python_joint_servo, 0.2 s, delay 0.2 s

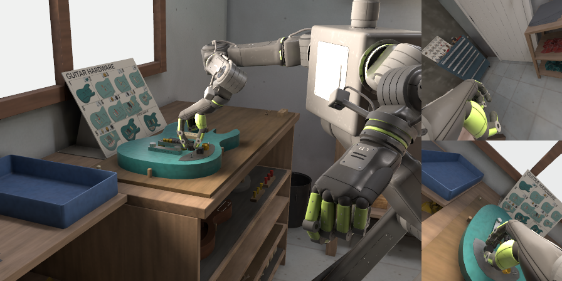R joints 81 39 -93 127 46 -108 120, 423 -160 98, 3 -1 -100, 81 -59 3, 12, tips 15 33 124, 24 60 126, 5 60 125, -10 42 56, -22 41 51. L joints 129 108 -112 106 69 -74 22, 363 578 185, 0 0 -100, -92 -39 0, 11, tips 17 -28 106, 17 -65 108, 7 -44 74, -10 -40 66, -21 -39 59. Torso joints 372. Base. Camera 652 1092 496, -21 -93 -29, -98 22 1
right.servo_j([1.413, 0.674, -1.626, 2.211, 0.805, -1.890, 2.100])
right.gripper.move(0.012)
right.move_thumb(0.015, 0.033, 0.124)
right.move_index(0.024, 0.060, 0.126)
right.move_middle(0.005, 0.060, 0.125)
right.move_ring(-0.010, 0.042, 0.056)
right.move_little(-0.022, 0.041, 0.051)
left.servo_j([2.259, 1.888, -1.957, 1.856, 1.208, -1.289, 0.383])
left.gripper.move(0.011)
left.move_thumb(0.017, -0.028, 0.106)
left.move_index(0.017, -0.065, 0.108)
left.move_middle(0.007, -0.044, 0.074)
left.move_ring(-0.010, -0.040, 0.066)
left.move_little(-0.021, -0.039, 0.059)
torso.move(0.372)
base.move(0.000, 0.000, 0.000)

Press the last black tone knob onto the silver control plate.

right.servo_j([1.438, 0.666, -1.669, 2.206, 0.813, -1.865, 2.126])
right.gripper.move(0.000)
right.move_thumb(0.018, 0.055, 0.116)
right.move_index(0.021, 0.048, 0.121)
right.move_middle(0.006, 0.050, 0.121)
right.move_ring(-0.010, 0.041, 0.056)
right.move_little(-0.021, 0.041, 0.051)
left.servo_j([2.258, 1.889, -1.960, 1.856, 1.206, -1.286, 0.384])
left.move_little(-0.022, -0.039, 0.059)
torso.move(0.373)
